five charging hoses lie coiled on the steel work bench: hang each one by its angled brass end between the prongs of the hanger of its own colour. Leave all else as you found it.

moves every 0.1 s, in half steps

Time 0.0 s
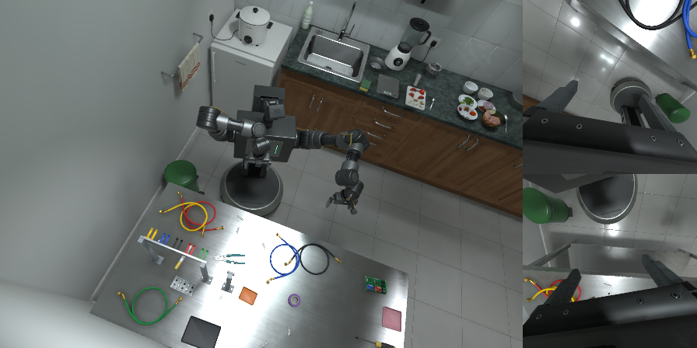C560 R535836452500600500600500497110e470759469 L645837400500600500400500503110e654771462

hold
R500496500 L500496500
R500488500e500488500 L500488500e500488500
R500476500e500476500 L500476500e502476501
R500464500e499462497 L499464502e503464499
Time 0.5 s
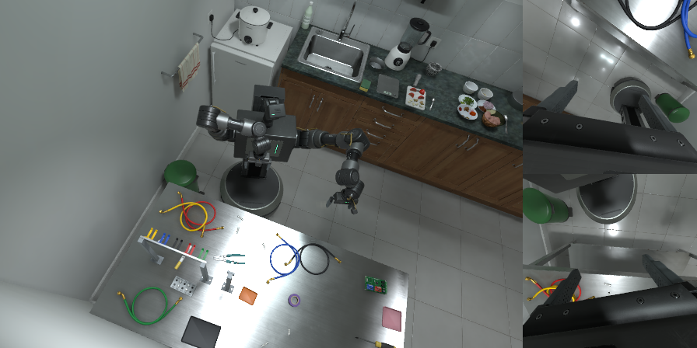C560 R535834452500600500600500497110e470756469 L645834400500600500400500503110e654769462

R499456502e500456500 L499454502e500456500
R499444502e500450504 L500444500e494450501
R500442500e500448507 L500440500e490448501
R500444500e500450504 L500444500e494450501
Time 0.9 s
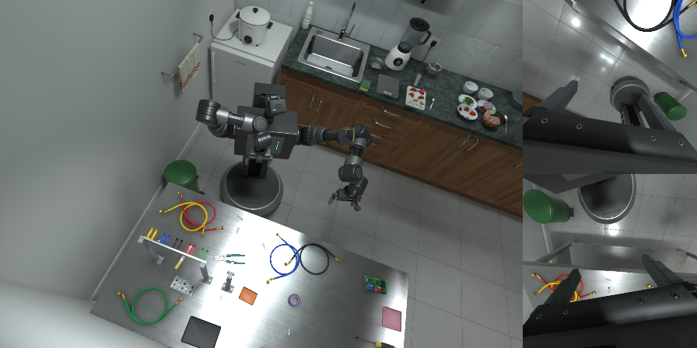C560 R535824452500600500600500497110e470747470 L645824400500600500400500503110e653760462

R500452500e500452500 L500452500e498452499
R500454500e500452500 L500454500e500452500
R500452500e500452500 L500454500e500452500
R500454500e500454500 L500454500e502454501
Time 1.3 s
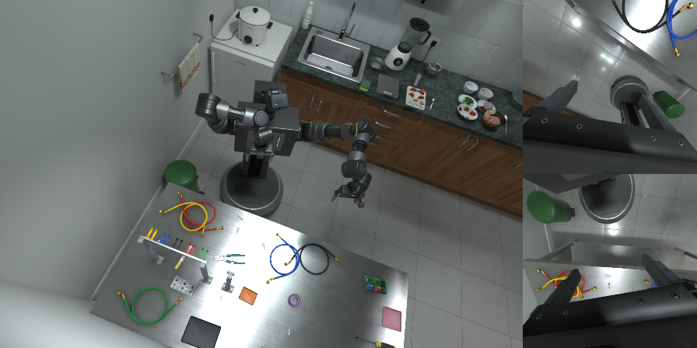C560 R535815452500600500600500497110e470738470 L645815400500600500400500503110e653750462

R499454502e500454500 L500452500e500454500
R500456500e499456497 L500456500e503456499
R500454500e500454500 L500454500e500454500
R500454500e500454500 L500454500e500454500
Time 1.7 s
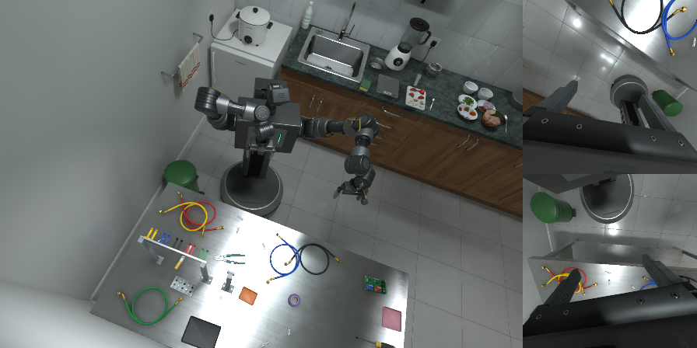C560 R535806452500600500600500497110e470729470 L645806400500600500400500503110e653742462

R500454500e500454500 L500452500e500454500
R499456502e500454500 L499454502e502454501
R500454500e500454500 L499454502e502454501
R500454500e500454500 L500456500e500454500
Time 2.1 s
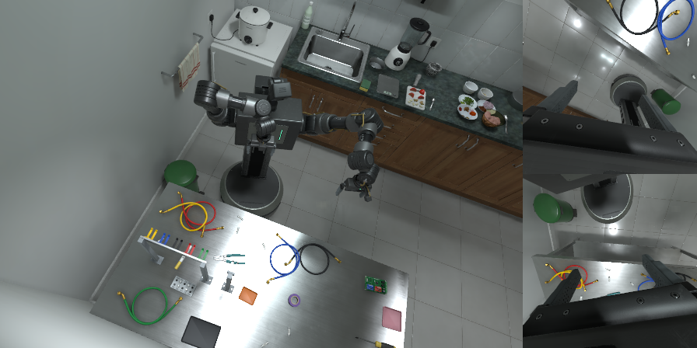C560 R535797452500600500600500497110e470720470 L645797400500600500400500503110e653733462

R500454500e500454500 L500454500e500454500
R500454500e498454499 L500454500e500454500
R499460502e500456496 L500460500e504456500
R499470502e498462492 L500470500e510462499
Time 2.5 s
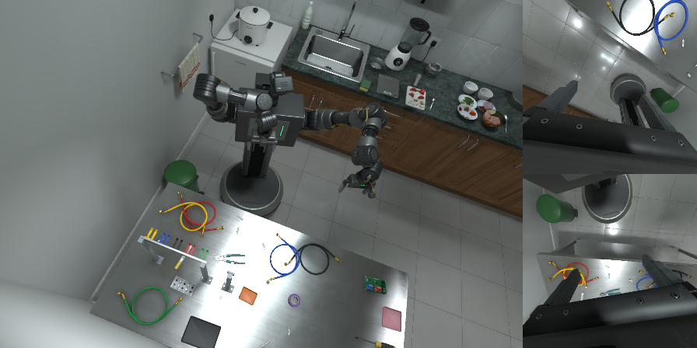C560 R535788452500600500600500497110e470712470 L645789400500600500400500503110e653724462

R500482500e500476493 L500482500e507476500
hold
hold
hold
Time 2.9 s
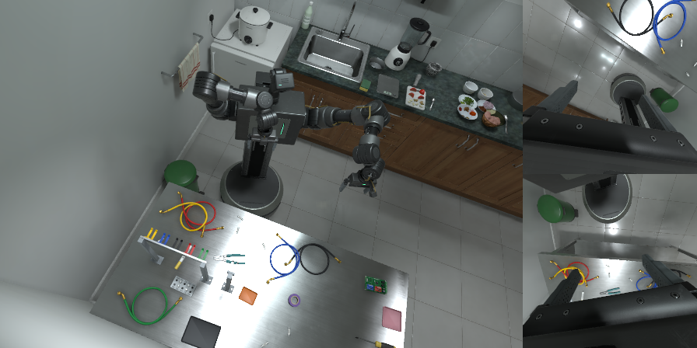C560 R535786452500600500600500497110e470709469 L645787400500600500400500503110e654721462

hold
hold
R492504483494504501500
R482512461490508501500
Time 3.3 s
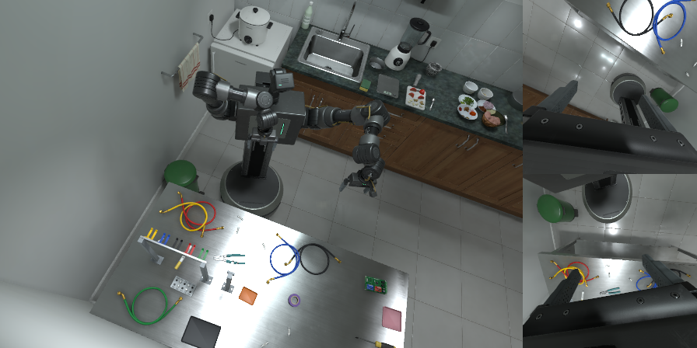C560 R535786451500600499600500497110e470709469 L645787400500600500400500503110e654721462

R468520433482514503500
R459526414476520501500 L498500499
R452528398470524503500
R449530391467524503500
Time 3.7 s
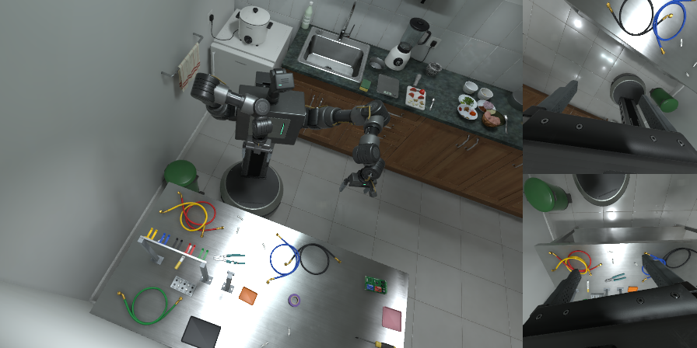C560 R528791436498599485599500485110e469710467 L645787400500600500400500503110e654721462

R450530394467524503500e500510484
R453528401470522503500
R462522420475518503500
R472514443482514503500
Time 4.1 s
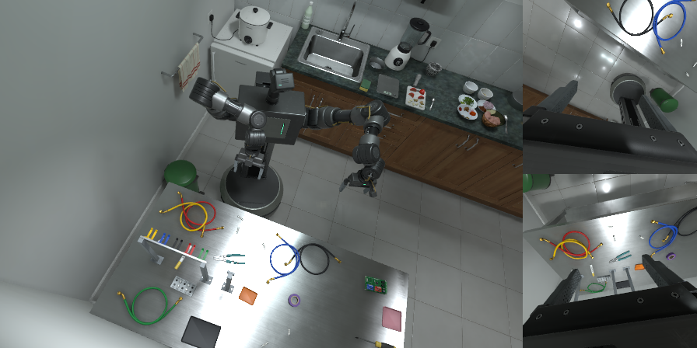C560 R519797417492594468596498471110e469713463 L645787400500600500400500503110e654721462

R486506470
R494502487
hold
hold
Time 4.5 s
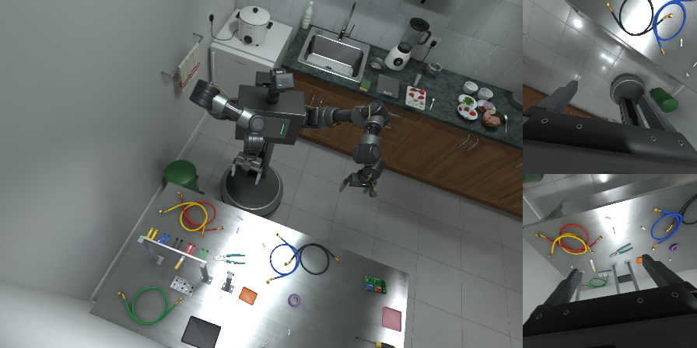C560 R517798413490593465595498468110e469714461 L645787400500600500400500503110e654721462

hold
B501500497
B502500487
B505500473
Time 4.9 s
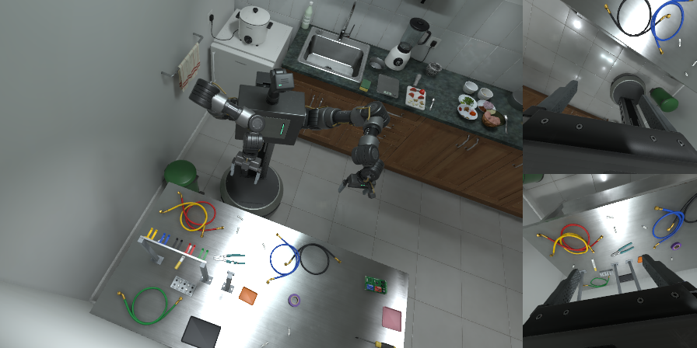C560 R515797414489593465594498466110e468714462 L643787397500600500400500505110e653721460

R496500500 L495500497 B507500459
B510500447
R494502499498502499500 B512499436
B513499430
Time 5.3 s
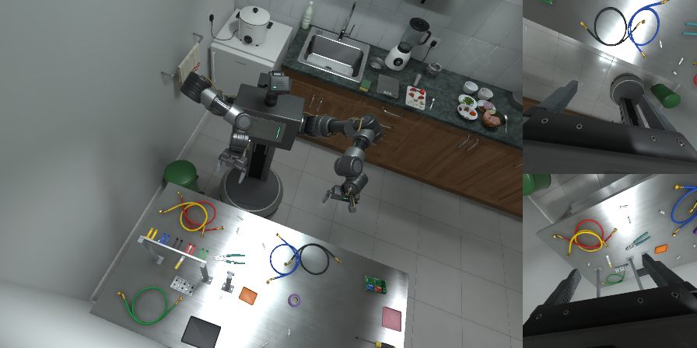C560 R495798416483593466587497450110e459713471 L619787379500600500402500521110e642721442

L497498501 B513499424
R498498503 B513499425
B514499425
B513499429
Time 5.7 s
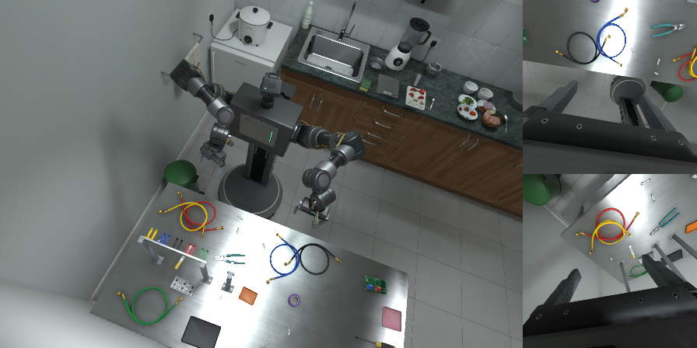C560 R470797425476593471573497432110e447713487 L583787362500600500409500542110e619721418

B512499437
R503500499 B510499446
B508500458
L506500501 B505500471
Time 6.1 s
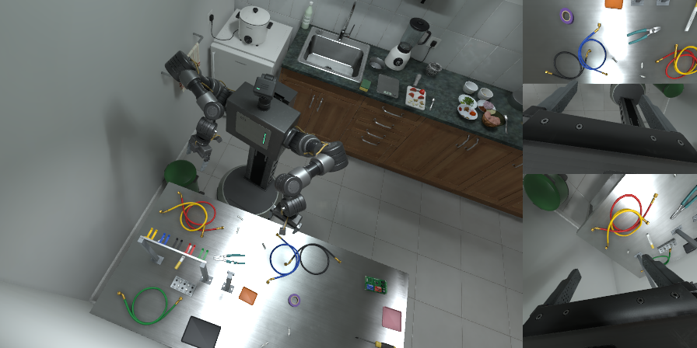C560 R455798434473593474563497422110e441713499 L557787354500600500417500555110e599721403

R504498500 B503500486
R506498499500498500500 L506500501
hold
L504500500
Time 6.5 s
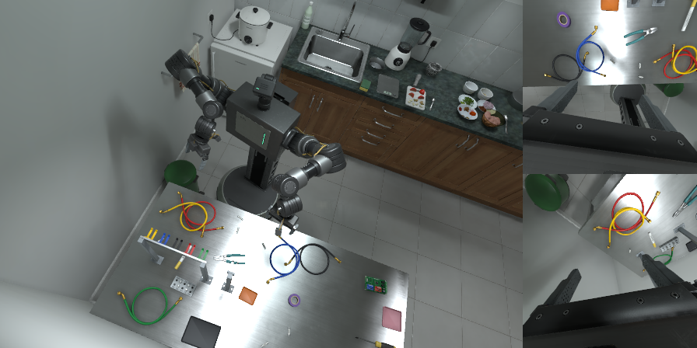C560 R455798434472593475562497422110e440714501 L555787354500600500417500556110e596721401

hold
hold
hold
hold
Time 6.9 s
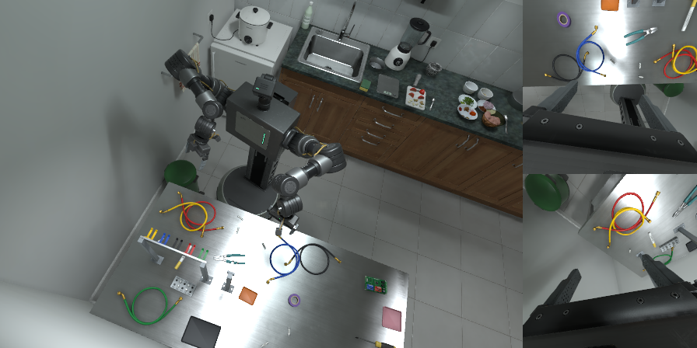C560 R454798434473593475562497422110e440714501 L555787354500600500417500556110e597721401

hold
R492516490499502497490
R480534479499506494479
R465562465501512491500
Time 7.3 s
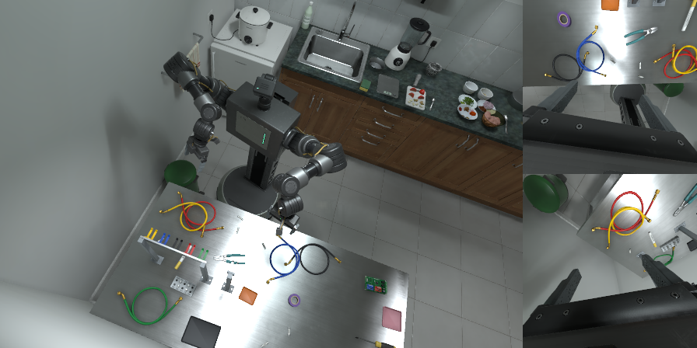C560 R453801432474593475560495420102e438715499 L556787354500600500417500556110e597721401

R453582455501516491470
R446598450502520492500
R443602451501524494488
R442604453503526495500
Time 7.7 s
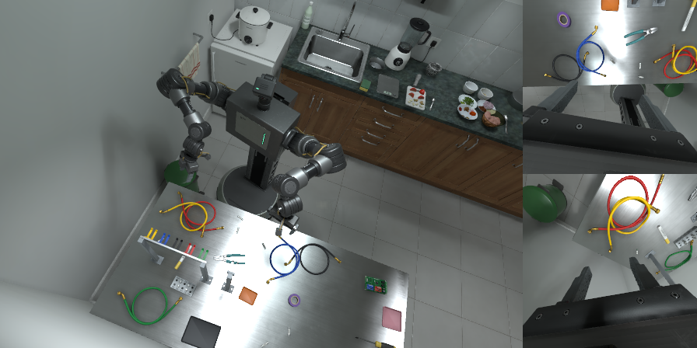C560 R442820423476595480548494413069e431727487 L555787354500600500417500556110e597721401

R441604455505528496490e484574434
R441606455504528498500
R443606456504528498496
R443608456505528496500
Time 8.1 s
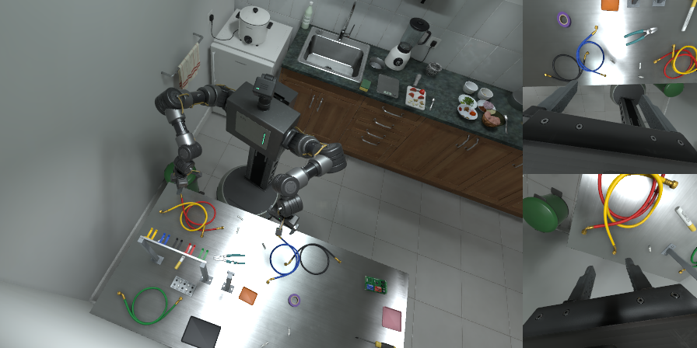C560 R431840414475596488531496405055e429742475 L555787354500600500417500556110e597721401

R442608457504526493500
R445610459505524491500
R450612462505520491500
R459614470505514491500
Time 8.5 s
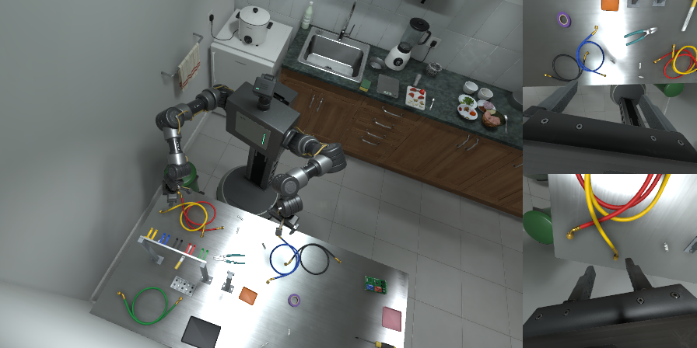C560 R421861407480598496516499401055e427761465 L555787354500600500417500556110e597721401

R467610477504508493500
R477590488
R485566493
R494534499497500501500
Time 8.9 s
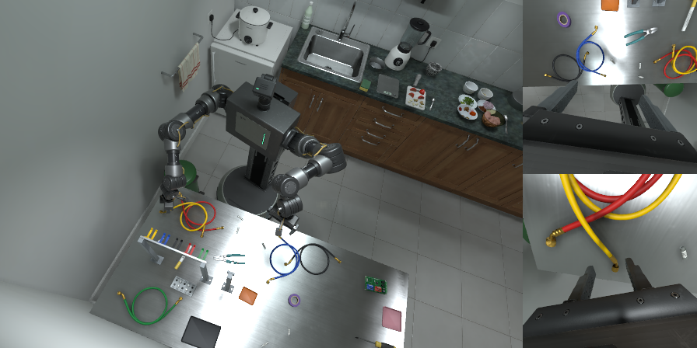C560 R417878404482598498514501401055e428776460 L555787354500600500417500556110e597721401

hold
R500500500
hold
hold
hold
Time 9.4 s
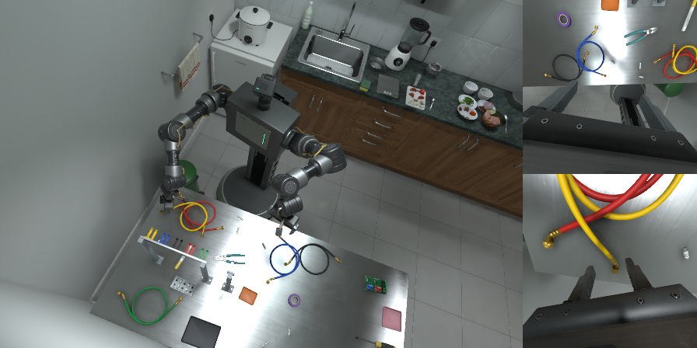C560 R417878404482598497514500401055e428778460 L555787354500600500417500556110e597721401

R497514501500496500488
R496528500501492498477
R493544500501490498500
R493548500500490500480
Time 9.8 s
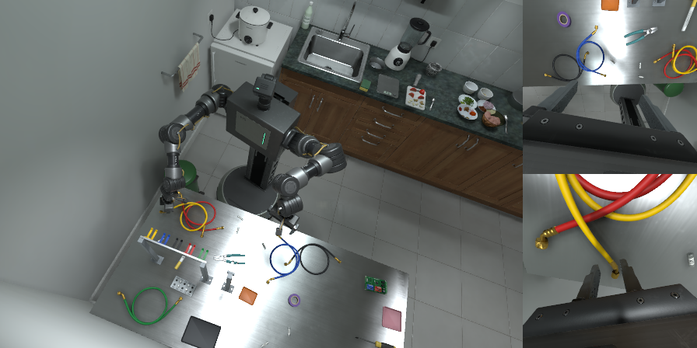C560 R416884404483598497518500402031e428781459 L555787354500600500417500556110e597721401

R494546499
R497538501500496500500
R500522500
hold
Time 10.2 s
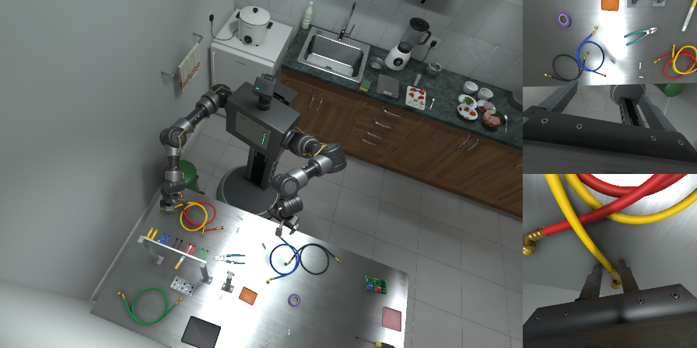C560 R415890404483598497521500402031e428787458 L555787354500600500417500556110e597721401

R500500500
R500500500500500500469
hold
hold
hold
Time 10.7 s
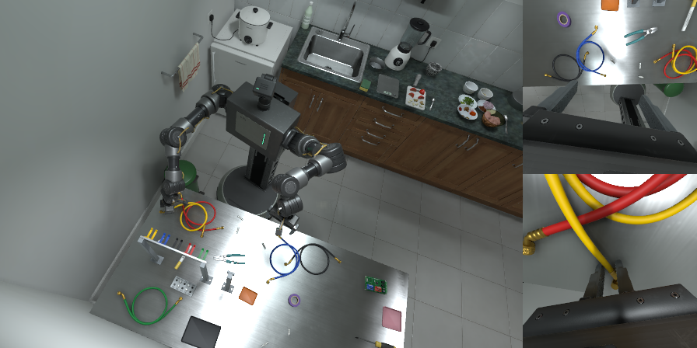C560 R415890404483598497521500402014e428787458 L555787354500600500417500556110e597721401

hold
hold
hold
hold
R503478502501504498500
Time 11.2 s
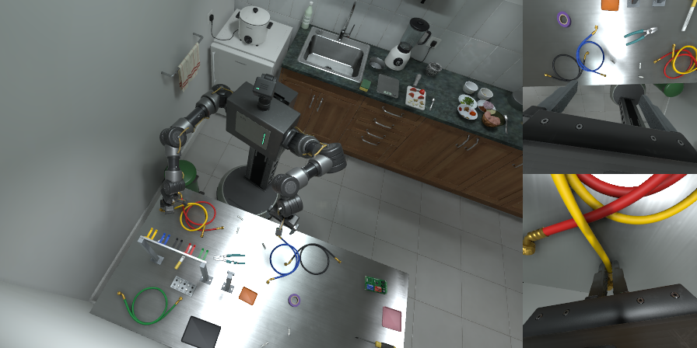C560 R415890404483598497521500402010e428787458 L555787354500600500417500556110e597721401

R510452504500510496500
R522422506502524492500
R538408511506538487500
R550402514507552481500
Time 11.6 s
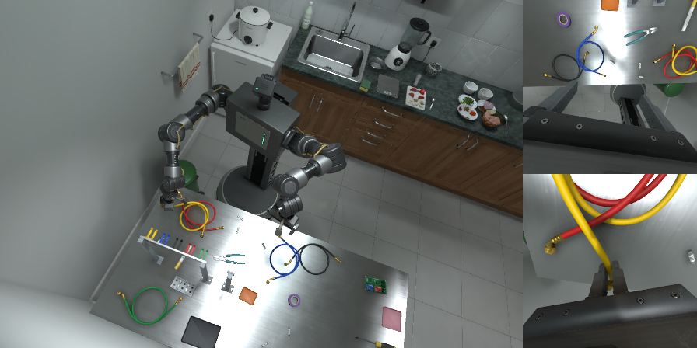C560 R419878405487599500507501400010e427778460 L555787354500600500417500556110e597721401

R558402517509560477500
R561410516510562476500
R562414514511564474500
R562420514511564474500
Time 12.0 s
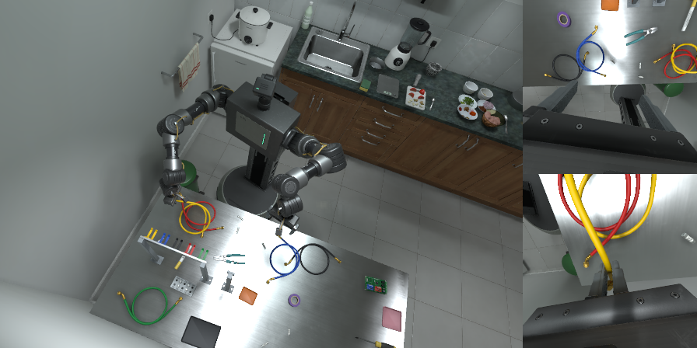C560 R430861408504600507469508405011e427770462 L555787354500600500417500556110e597721401

R563420513510566473500e486468519
R562424510512564472500e487468520
R562424505512564470500e484470523
R562426498513562468500e481478523
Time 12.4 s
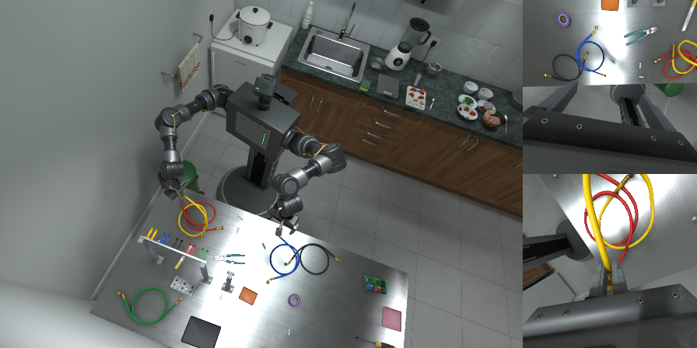C560 R442846410525597508435523428011e424764466 L555787354500600500417500556110e597721401

R562428494512560465500
R559430487513560463500
R557432483513558459500e461514530
R556432478513556456500
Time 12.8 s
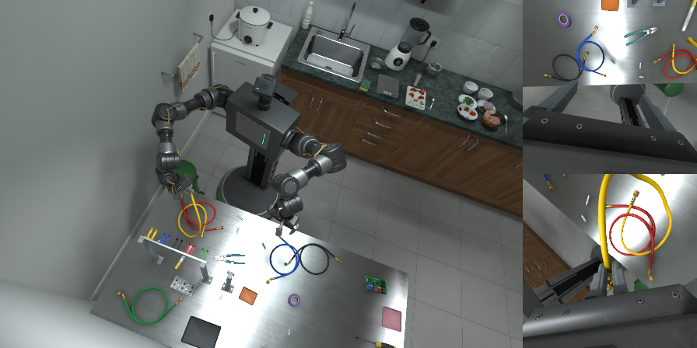C560 R453832408548588501420545460011e419764471 L555787354500600500417500556110e597721401

R553436474511554455500
R551438470511554455500
R549440466510552452500
R547440461509552451500
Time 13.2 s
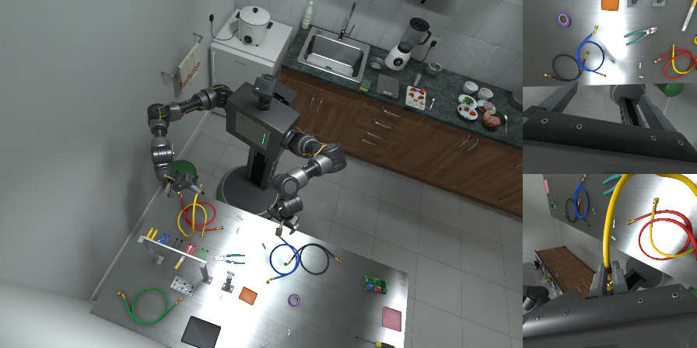C560 R463820402570570486428569492011e410773476 L555787354500600500417500556110e596721401

R545442457510550450500
R542444455511550448500
R542446455511548448500
R542446455512548446500
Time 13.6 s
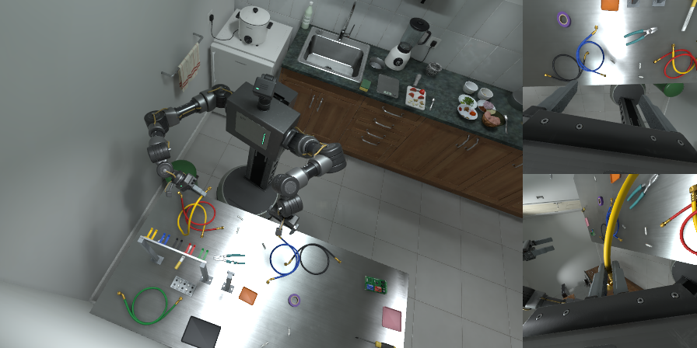C560 R472810394581547465457588517011e405790480 L555787354500600500417500556110e597721401

R542448455512546446500
R542452458516542444500
R546456460517538442500
R548466464520532440500
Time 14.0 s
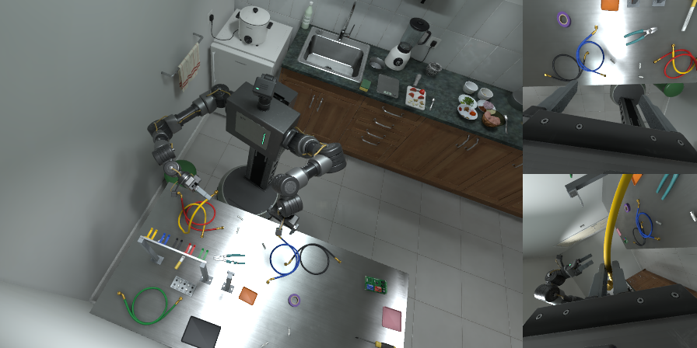C560 R480800385581522445498594534011e407808480 L555787354500600500417500556110e596721401

R548476468524524437500
R535490474525518436500
R513500480525516436500
R478508482523522436500
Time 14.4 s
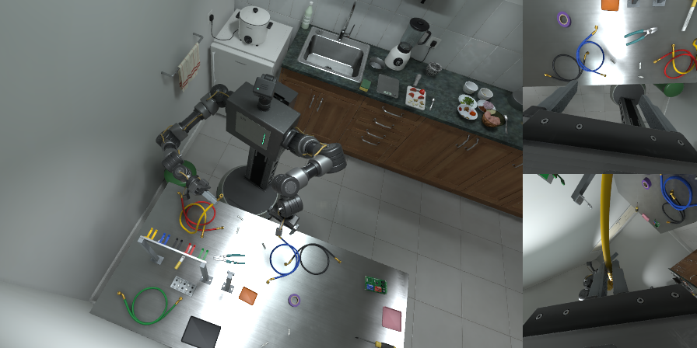C560 R486797380576498435540579546011e415826478 L556787354500600500417500556110e596721401

R448510485522530441500
R421514484519538446500
R403516485519544450500
R393522484519546453500
